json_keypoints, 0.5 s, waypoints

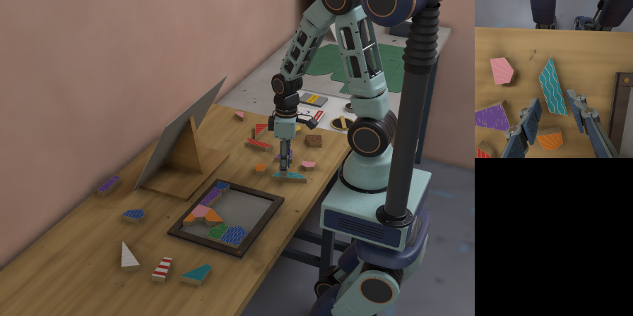R 304 -82 47, -1 0 -100, -30 95 0, 45. Base. Camera -300 1390 1086, 39 -75 -54, -89 -46 -1
{"arm": {"points": [305.2, -81.4, 167.5, 313.8, -112.5, 47.5, 294.3, -50.8, 47.5]}, "base": [0.0, 0.0, 0.000]}

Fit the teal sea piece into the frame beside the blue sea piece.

{"arm": {"points": [304.6, -80.8, 152.5, 313.4, -112.0, 32.5, 294.0, -50.3, 32.5]}, "base": [0.2, 0.2, 0.000]}
